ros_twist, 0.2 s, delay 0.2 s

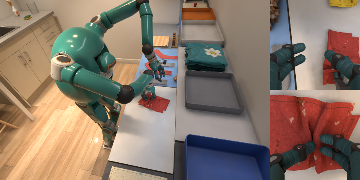R 408 4 18, 1 -1 -100, -99 16 -1, 6, tips 0 -7 138, 12 16 143, -12 16 143. L 484 89 165, 42 -7 -91, -16 -99 0, 32, tips 0 25 146, 12 -24 146, -12 -24 147. Base. Camera 526 -729 877, -20 67 -71, 97 22 -7

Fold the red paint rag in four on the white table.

right_twist: {linear: {x: 0.000, y: 0.000, z: 0.017}, angular: {x: 0.00, y: 0.00, z: 0.00}}
right_gripper: {position: 0.015}
right_thumb: {thumb_x: 0.000, thumb_y: -0.008, thumb_z: 0.002}
right_index: {index_x: 0.000, index_y: 0.002, index_z: 0.006}
right_middle: {middle_x: 0.000, middle_y: 0.005, middle_z: 0.003}
left_twist: {linear: {x: 0.000, y: 0.000, z: 0.000}, angular: {x: 0.00, y: 0.00, z: 0.00}}
left_gripper: {position: 0.032}
left_thumb: {thumb_x: 0.000, thumb_y: 0.000, thumb_z: 0.000}
left_index: {index_x: 0.000, index_y: 0.000, index_z: 0.000}
left_middle: {middle_x: 0.000, middle_y: 0.000, middle_z: 0.000}
cmd_vel: {linear: {x: 0.000, y: 0.000}, angular: {z: 0.00}}
